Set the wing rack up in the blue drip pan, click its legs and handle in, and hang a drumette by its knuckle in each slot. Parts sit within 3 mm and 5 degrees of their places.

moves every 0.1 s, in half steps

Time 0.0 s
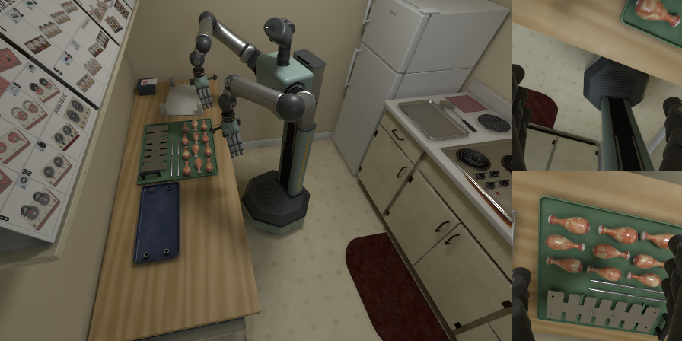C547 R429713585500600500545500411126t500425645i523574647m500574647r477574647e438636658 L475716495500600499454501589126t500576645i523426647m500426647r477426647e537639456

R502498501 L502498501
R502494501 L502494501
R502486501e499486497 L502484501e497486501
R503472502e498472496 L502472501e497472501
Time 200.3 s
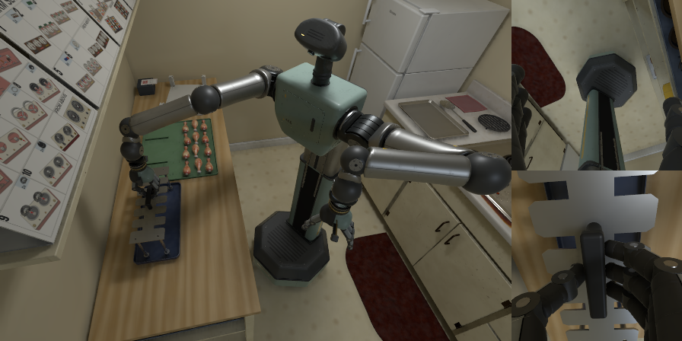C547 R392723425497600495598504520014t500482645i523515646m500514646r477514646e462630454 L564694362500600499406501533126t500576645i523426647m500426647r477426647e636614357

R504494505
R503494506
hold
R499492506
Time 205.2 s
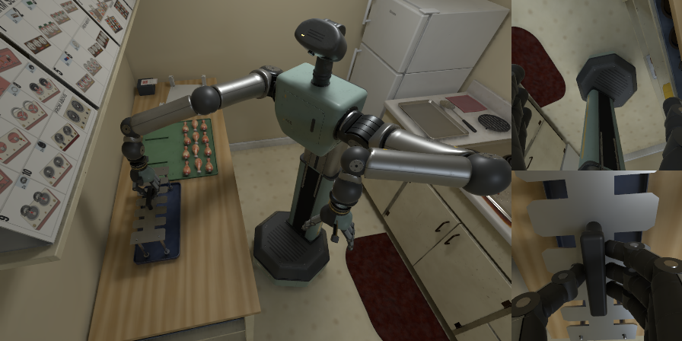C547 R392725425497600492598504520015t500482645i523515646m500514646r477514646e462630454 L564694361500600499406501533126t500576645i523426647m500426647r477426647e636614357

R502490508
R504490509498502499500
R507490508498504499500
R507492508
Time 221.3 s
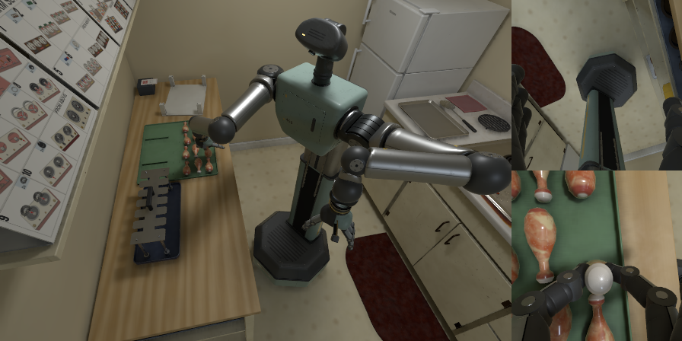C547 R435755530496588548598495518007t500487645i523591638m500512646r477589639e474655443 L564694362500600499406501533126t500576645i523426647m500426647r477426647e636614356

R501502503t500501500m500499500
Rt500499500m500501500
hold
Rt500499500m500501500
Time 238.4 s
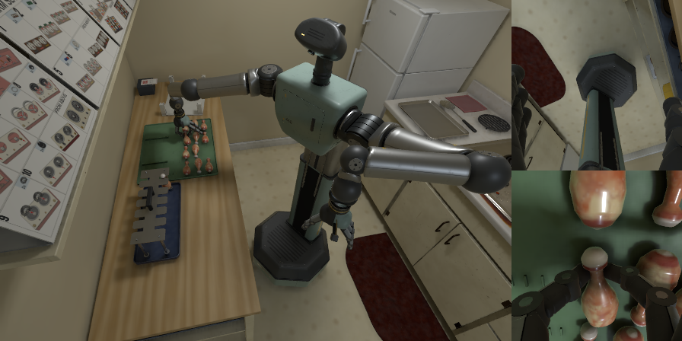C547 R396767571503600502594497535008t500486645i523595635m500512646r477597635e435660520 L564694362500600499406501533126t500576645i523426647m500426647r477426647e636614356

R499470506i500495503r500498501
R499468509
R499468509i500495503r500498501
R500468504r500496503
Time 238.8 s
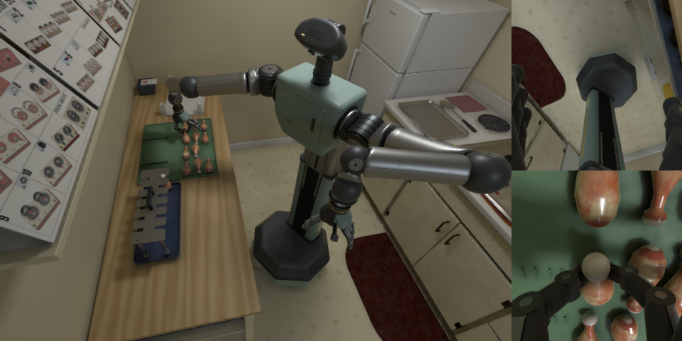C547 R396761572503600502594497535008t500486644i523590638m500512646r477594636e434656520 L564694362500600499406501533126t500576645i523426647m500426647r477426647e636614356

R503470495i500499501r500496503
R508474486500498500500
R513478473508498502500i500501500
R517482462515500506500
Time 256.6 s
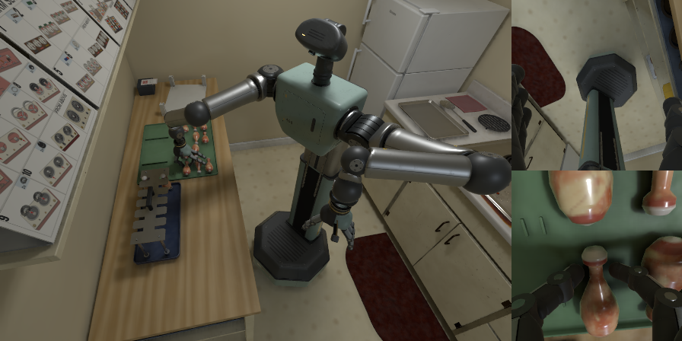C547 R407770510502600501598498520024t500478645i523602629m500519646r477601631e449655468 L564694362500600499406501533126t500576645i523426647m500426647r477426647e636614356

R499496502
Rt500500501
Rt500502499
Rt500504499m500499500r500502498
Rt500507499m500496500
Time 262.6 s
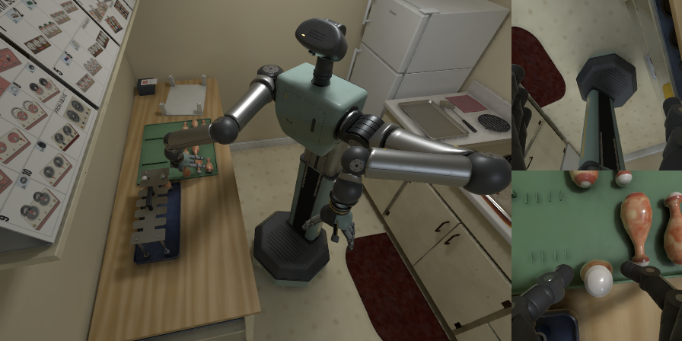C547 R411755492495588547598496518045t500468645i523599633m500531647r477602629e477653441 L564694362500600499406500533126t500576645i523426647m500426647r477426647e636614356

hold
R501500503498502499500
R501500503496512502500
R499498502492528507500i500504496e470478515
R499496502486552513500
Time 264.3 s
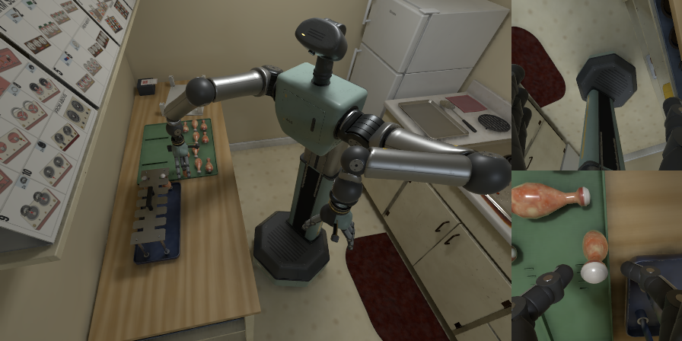C547 R411750492498600500520501402046t500468645i523598633m500531647r477602629e457627461 L564694362500600499406501533126t500576645i523426647m500426647r477426647e636614356

Ri500504496
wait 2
R503498502t500504500m500496500
R505498503t500507500m500493500
Rt500510500m500490500
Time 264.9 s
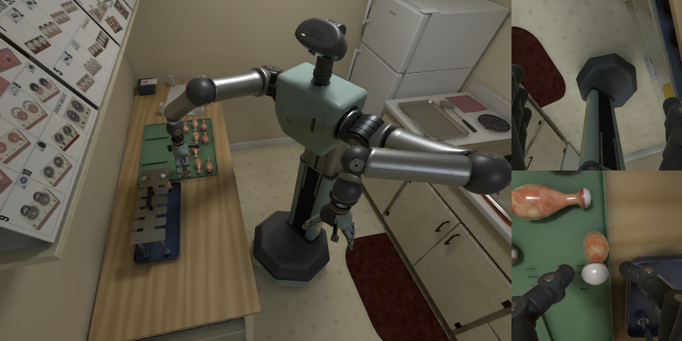C547 R411750492498600500520501402040t500470645i523598633m500528647r477602629e457627461 L564694362500600499406501533126t500576645i523426647m500426647r477426647e636614356

Rt500512500m500489500
Rt500503499i500504496m500496499r500499501
Rt500507498i500502498m500491497r500497503
Rt500502500i500504496m500498500r500501500
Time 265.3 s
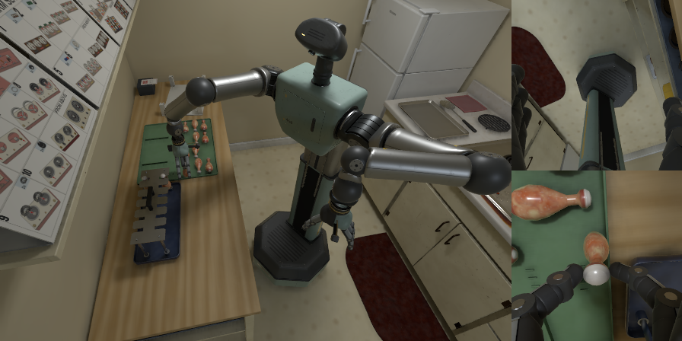C547 R411750492498600500520501402023t500478645i523598633m500519646r477602630e457627461 L564694362500600499406501533126t500576645i523426647m500426647r477426647e636614356

Rt500501500m500499500
Rt500503499i500504497m500495499r500499501
Rt500507498i500501500m500489496r500495504
Ri500496503m500488496r500493506
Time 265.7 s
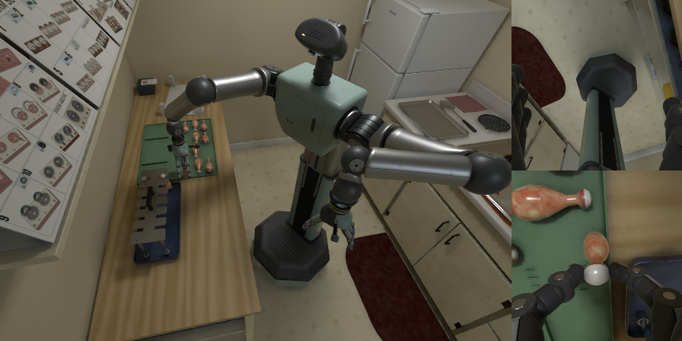C547 R411750492498600500520501402020t500480644i523599632m500517646r477600632e457627461 L564694362500600499406501533126t500576645i523426647m500426647r477426647e636614356

Rt500508497i500493505r500492506
Ri500493505m500489496r500494504
Rr500495503
Rt500508498r500494504
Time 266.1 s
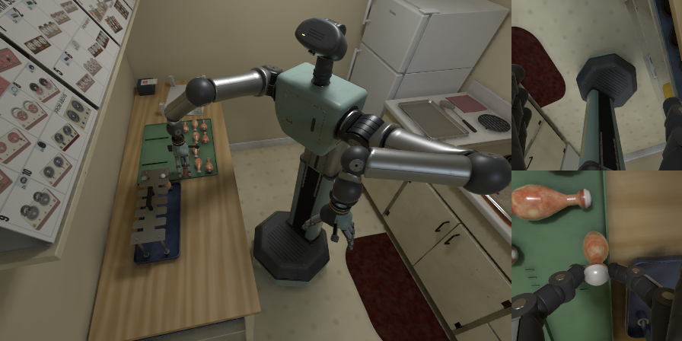C547 R411750492499600500520501402019t500481644i523588641m500517646r477591639e457627461 L564694362500600499406501533126t500576645i523426647m500426647r477426647e636614356

R502488501i500502499r500493504
R502476501
R499458502499500502500
R500444504i500501499r500496502
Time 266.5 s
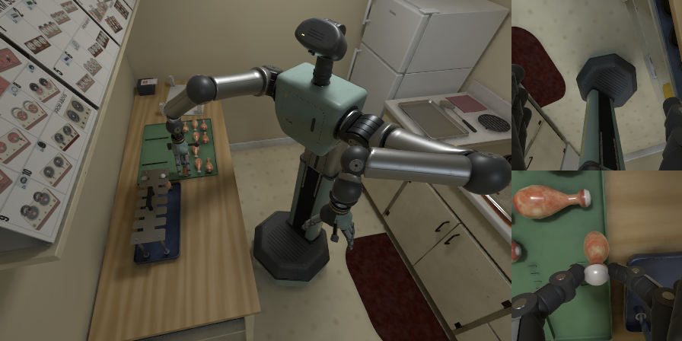C547 R411745492498600500520500402019t500481645i523589640m500517646r477584643e458623460 L564694362500600499406501533126t500576645i523426647m500426647r477426647e636614356

R503442518499494497500
R507450532500486496500r500496502
R503466534499486497500i500497501
R502482524498490499500i500496502r500497501
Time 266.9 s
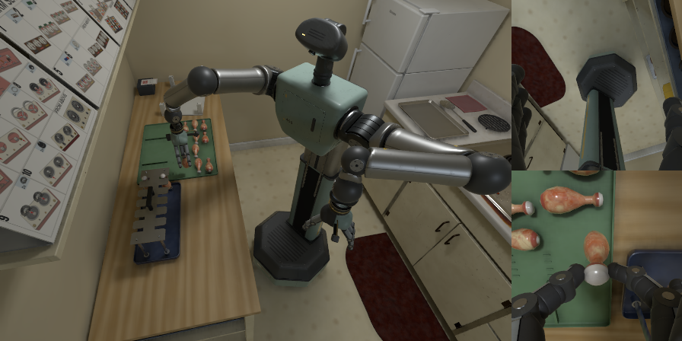C547 R412735497499600500527500404019t500481645i523588640m500517646r477580644e459617462 L564694362500600499406500533126t500576645i523426647m500426647r477426647e636614356

R501492514i500495503
Ri500494503
hold
hold
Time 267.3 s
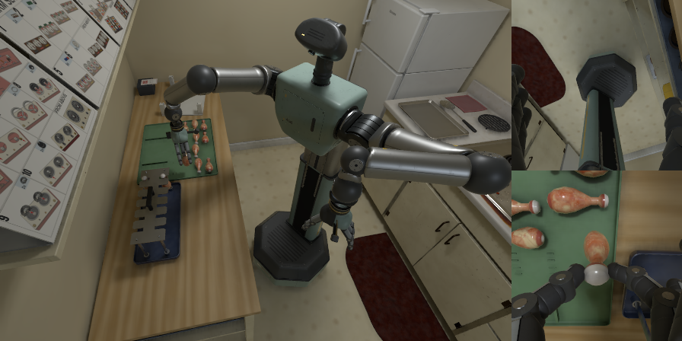C547 R412734499500600500529500404019t500481645i523581644m500517646r477578645e459616463 L564694362500600499406501533126t500576645i523426647m500426647r477426647e636614356

Ri500497501 B501501500
B504507500
B511517500
B519530501
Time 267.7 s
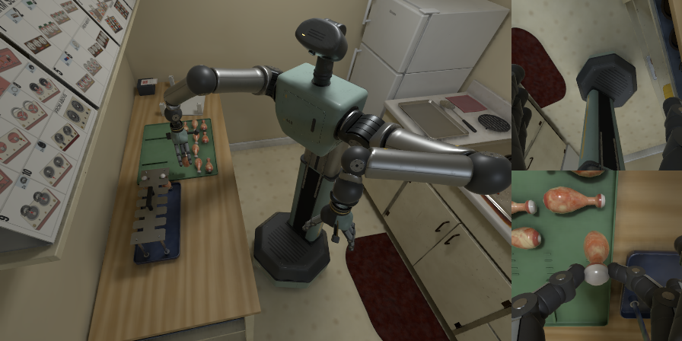C547 R413734496500600499529499404019t500481645i523578645m500517646r477578645e459616459 L564693360500600498406501533126t500576645i523426647m500426647r477426647e637614353

B525540501
R506494485503500499500 B530547501
B532550501
B532550501
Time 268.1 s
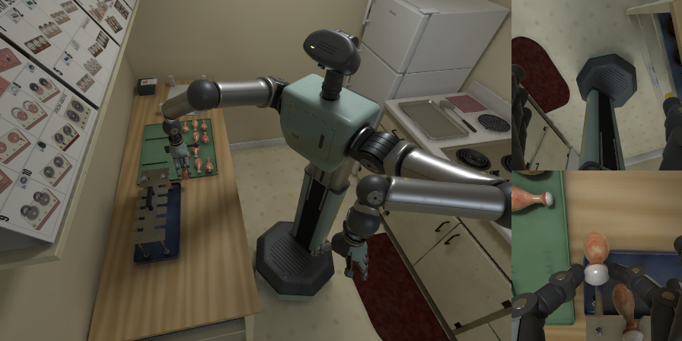C547 R417734471500600500529500404019t500481645i523578645m500517646r477578645e464616435 L569694334500600499406500533126t500576645i523426647m500426647r477426647e641614330

R501500510 B529546501
B525539501
B519530501
B512518501
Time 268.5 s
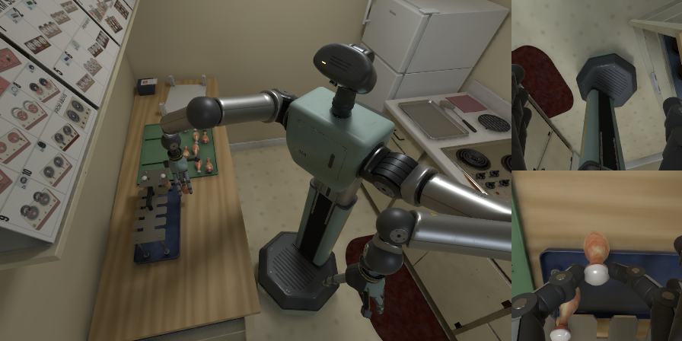C547 R420734450500600500529500404019t500481645i523578645m500517646r477578645e467616415 L573694314500600499405500533126t500576645i523426647m500426647r477426647e645614310

B504506500
hold
hold
hold
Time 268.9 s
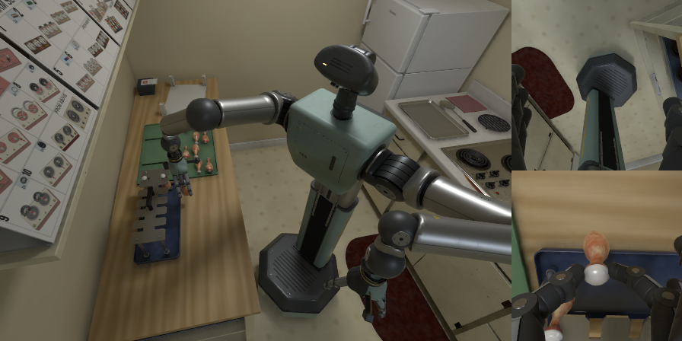C547 R420734450500600500529500404019t500481645i523578645m500517646r477578645e467617414 L573693314500600499406501533126t500576645i523426647m500426647r477426647e645613308

hold
hold
hold
hold
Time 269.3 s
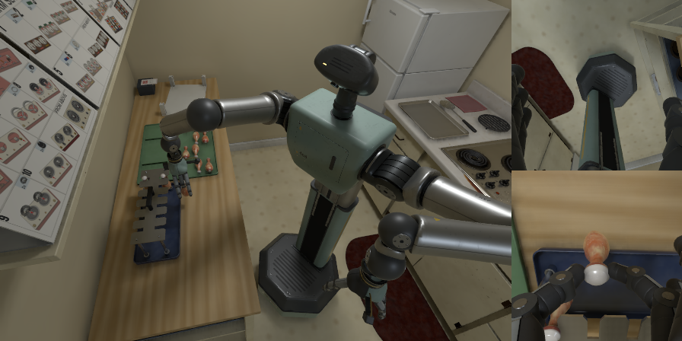C547 R420734449500600500530500404019t500481645i523578645m500517646r477578645e467617413 L573694313500600499405500533126t500576645i523426647m500426647r477426647e645614308

hold
hold
R487498502
R471496497
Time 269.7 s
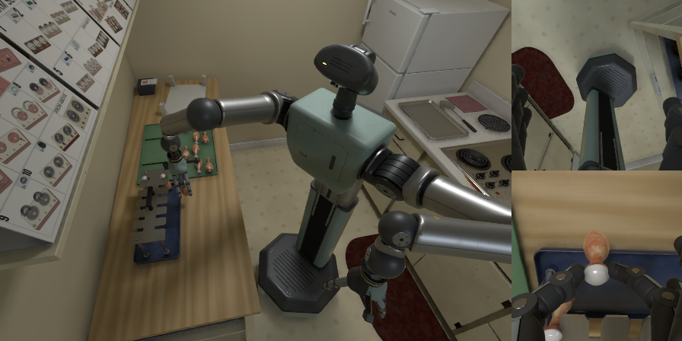C547 R420734449500600500529500404019t500481645i523578645m500517646r477578645e467617414 L573694313500600499406501533126t500576645i523426647m500426647r477426647e645614308

R455494495499498502500
R444494493498498503500
R443494495
R445496496499498502500
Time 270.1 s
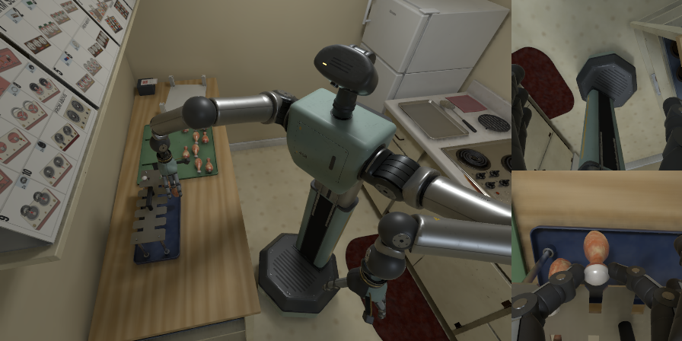C547 R408732447499600499530500405019t500481645i523578645m500517646r477578645e463618418 L573694313500600499406501533126t500576645i523426647m500426647r477426647e645614308

R454496496
R464498495499500502500
R472500496
R480504498
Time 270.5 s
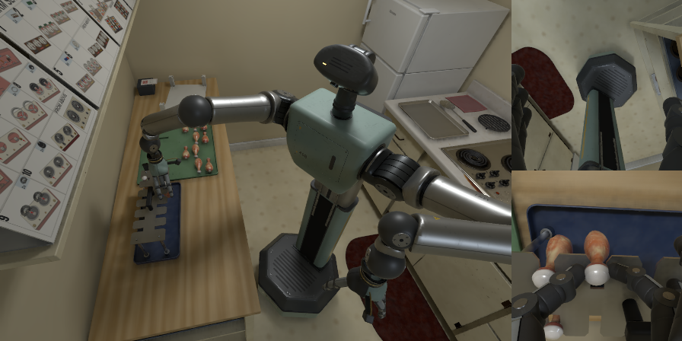C547 R400732446499600499531500405019t500481645i523578645m500517646r477578645e459620422 L573694313500600499406501533126t500576645i523426647m500426647r477426647e645614308

R490504501
hold
hold
R500500500
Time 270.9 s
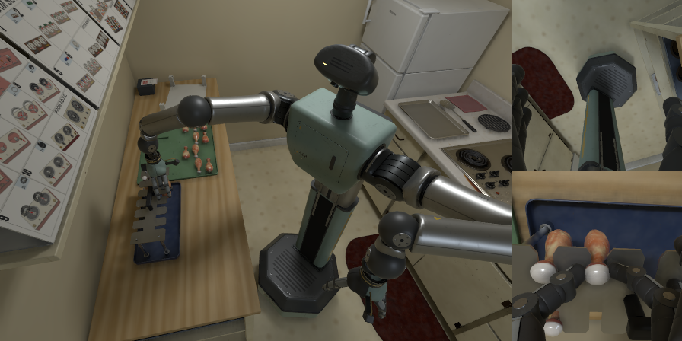C547 R398733446498600499531500405019t500481644i523578645m500517646r477578645e458621423 L573694313500600499406500533126t500576645i523426647m500426647r477426647e645614308

hold
hold
R499500502
hold
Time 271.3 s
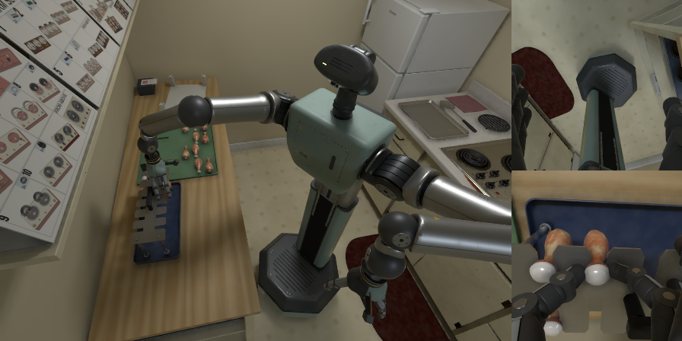C547 R398733446498600499531500405019t500481644i523578645m500517646r477578645e458621423 L573694313500600499406501533126t500576645i523426647m500426647r477426647e645614308

hold
R502500501t500505498m500491497
Rt500502499m500497499
Rt500499500m500501500
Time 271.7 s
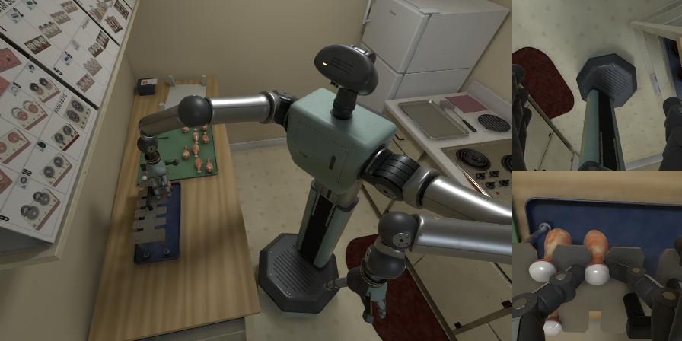C547 R398733446498600499531500405020t500481644i523578645m500518646r477578645e458621423 L573694313500600499406501533126t500576645i523426647m500426647r477426647e645614308

hold
Rt500499500
Rt500498500m500501500
Rt500496500m500502500
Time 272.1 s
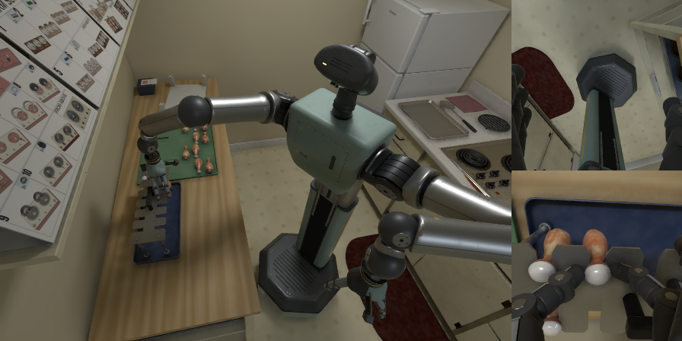C547 R398733445498600499531500405023t500480644i523578645m500520646r477578645e458621423 L573694313500600499406501533126t500576645i523426647m500426647r477426647e645614308

Rt500493501i500508496m500505500r500508496
Rt500492501i500514492m500505500r500514492
Rt500492501i500514492m500503500r500514492
R501498503t500493500i500513491r500513491
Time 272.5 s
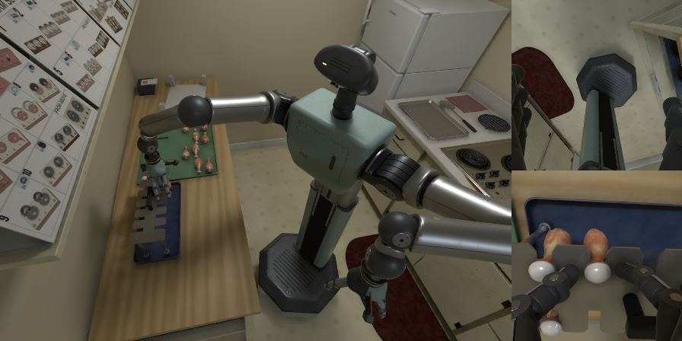C547 R398733445498600499531500405033t500474645i523591638m500524646r477591638e458621423 L573694313500600499406501533126t500576645i523426647m500426647r477426647e645614308

R501486503t500494500i500511493r500511492
R503472506498498499500t500498500i500509494r500509494
R518468529498484499500t500502500i500506495
R534474557498468499500r500503497
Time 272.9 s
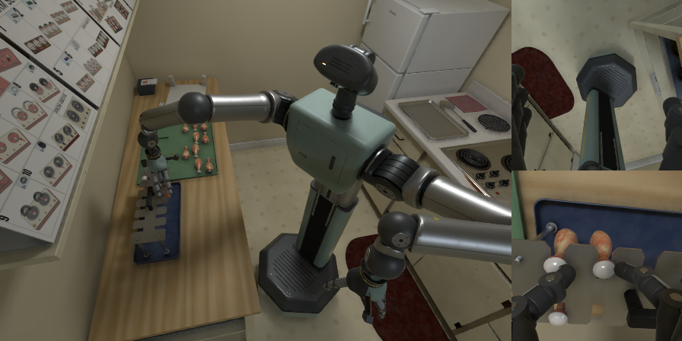C547 R400728450499600499539499408036t500471645i523600631m500524646r477601630e459618423 L573694313500600499406501533126t500576645i523426647m500426647r477426647e645614308

R544488576498456499500t500503500i500502498
R549502588497452501500
R551510592498450499500
R551512592498448499500
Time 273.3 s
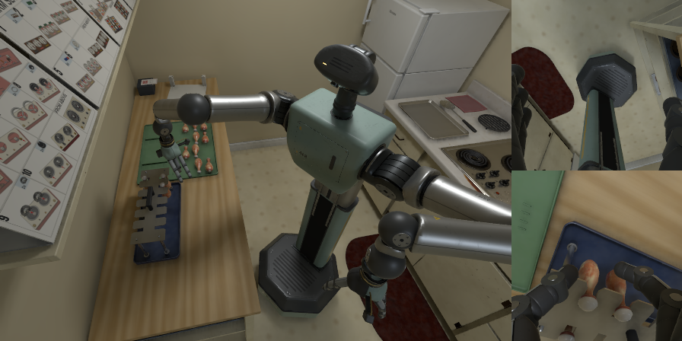C547 R411728468500600498569498428034t500473645i523600632m500524646r477602629e458620425 L573694313500600499406501533126t500576645i523426647m500426647r477426647e645614308

R551512592498448499500i500504496
R552510590500448500500
R552510590500448500500
R552510590498448499500
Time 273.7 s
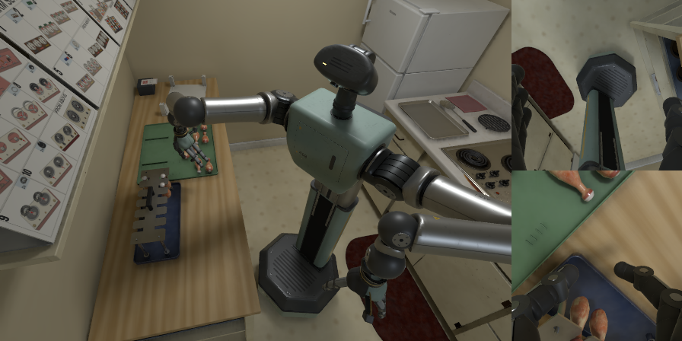C547 R422731487502600498591498460034t500473645i523600631m500524646r477602629e452626430 L573694313500600499406501533126t500576645i523426647m500426647r477426647e645614308

R553510593498448499500e472526549
R552510590500448500500e476522551
R552510590500448500500e477508560
R550512589500450500500e478510563
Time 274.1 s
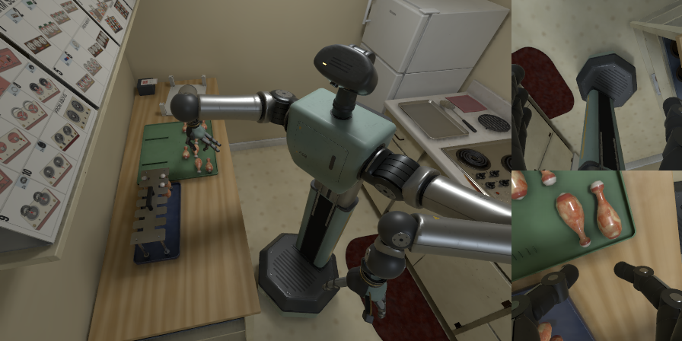C547 R433734507503600499600497497034t500473645i523600631m500524646r477602629e447630443 L573694313500600499406501533126t500576645i523426647m500426647r477426647e645614308

R547526580500454500500e480530560
R542546568501460498500e482546552
R524568539501476498500e487554534
R508580514e492554518
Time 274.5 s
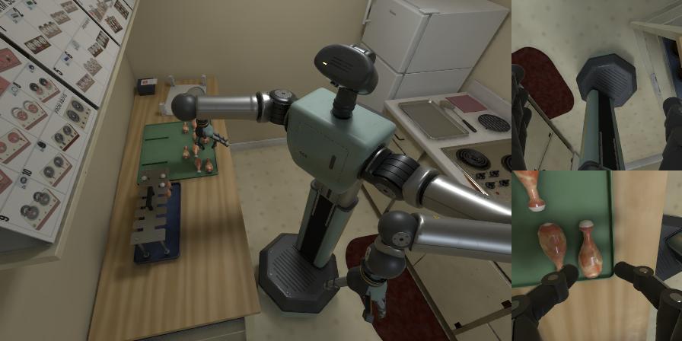C547 R440746519504600500598496520034t500473645i523600631m500524646r477602629e443639454 L573694314500600499405501533126t500576645i523426647m500426647r477426647e645614308

R503566502e495552504
R503540499e498536499
R504520500e502522497
hold
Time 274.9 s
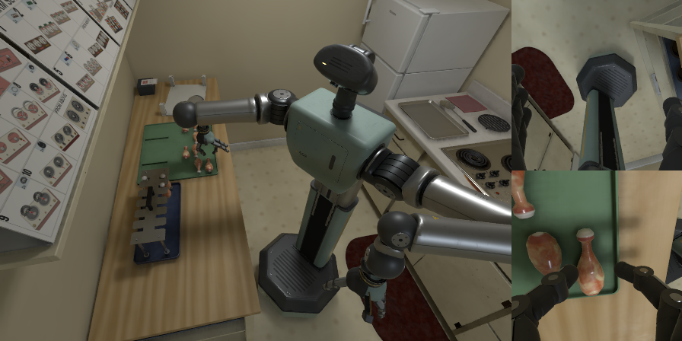C547 R440754518504600500598496520034t500473645i523600631m500524646r477602629e442647456 L573694313500600499406501533126t500576645i523426647m500426647r477426647e645614308

hold
hold
R496510500t500501500i500502498m500499500r500501500
R491526499501500503500t500504500m500496500
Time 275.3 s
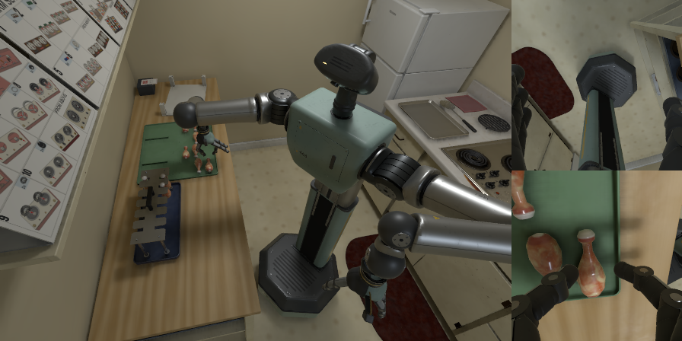C547 R439756518504600500598496520033t500474645i523600632m500524646r477603628e442648456 L573694313500600499406501533126t500576645i523426647m500426647r477426647e645614308

R489548498
R489564498t500504500
R493560500502500501500t500505499i500502498m500493498r500498501
R497548501t500500501i500503497m500500501r500499500
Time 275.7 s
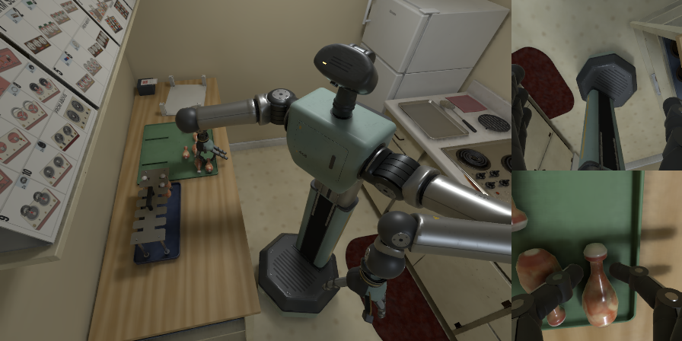C547 R437769518503600501598497520023t500478644i523599632m500518645r477602630e443655458 L573694313500600499406501533126t500576645i523426647m500426647r477426647e645614308

R502530501t500503499i500503497m500496499r500499500
R503514499t500509497i500501499m500487496r500497503
R504508500t500499501i500504496m500501501r500501500
Ri500504496
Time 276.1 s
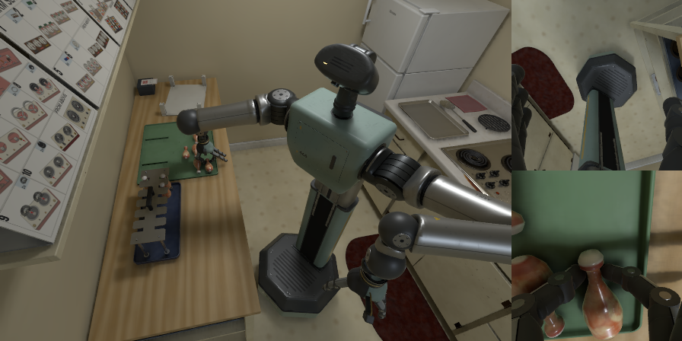C547 R436771518502600501598498520016t500480644i523598633m500514645r477602630e443657458 L573694313500600499406500533126t500576645i523426647m500426647r477426647e645613308

Ri500504496
Rt500498502
Rt500498502
R502502501t500498502m500501500
R502498501
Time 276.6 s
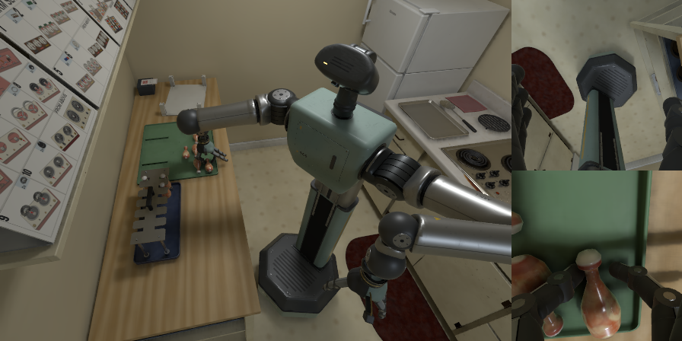C547 R437771518502600501598498520023t500479645i523598634m500520647r477602629e443657458 L573694313500600499406500533126t500576645i523426647m500426647r477426647e645614308

R502498501i500504496
Rt500498501
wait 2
Rt500504500i500505495m500496500
Rt500506500m500494500
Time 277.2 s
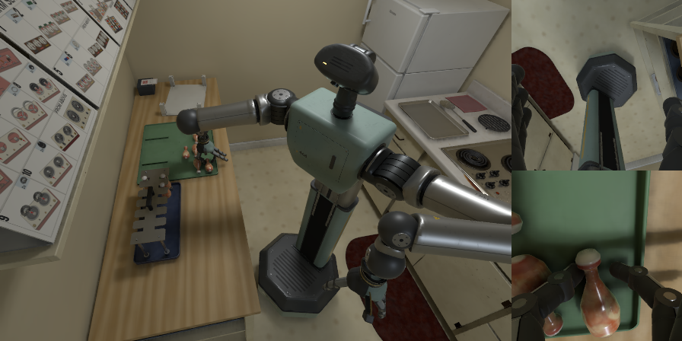C547 R437771518502600501598497520023t500479646i523597634m500520647r477602629e443657458 L573694313500600499406501533126t500576645i523426647m500426647r477426647e645613308

Rt500507499
Rt500507499m500494499
Rt500503499m500497499
Rt500505498i500503497m500494498r500498501
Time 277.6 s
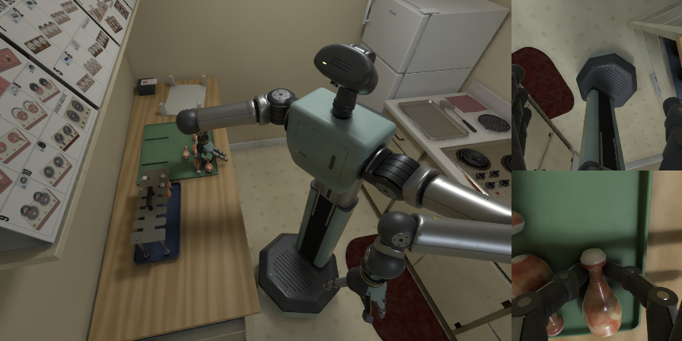C547 R436771518502600501598497520012t500483645i523598633m500513646r477602629e443657458 L573694313500600499406501533126t500576645i523426647m500426647r477426647e645614308

Rt500505498i500501499m500494498r500496503
Ri500499501r500495504
R503496499r500494505
R502490497i500499500r500494505
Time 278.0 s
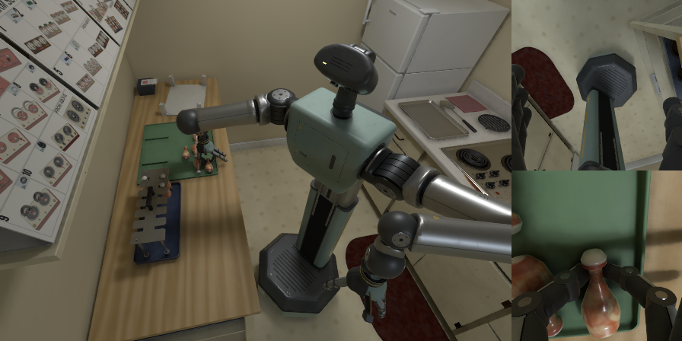C547 R437771518503600501598497520009t500485645i523596635m500511646r477597634e443657458 L573694313500600499406501533126t500576645i523426647m500426647r477426647e645614308

R501482498r500494505
R502476501
R502474504i500495503r500499501
R500472507r500502498
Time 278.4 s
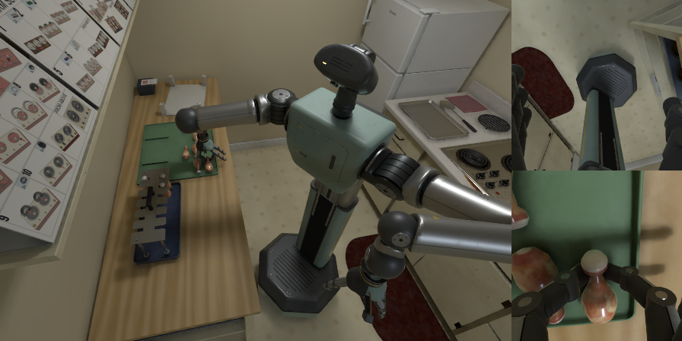C547 R437766518503600501598497520009t500485645i523594636m500511646r477592638e443654457 L573694313500600499406501533126t500576645i523426647m500426647r477426647e645613308

R498470511
R500468507
R502468501m500497499
R504472493r500505496
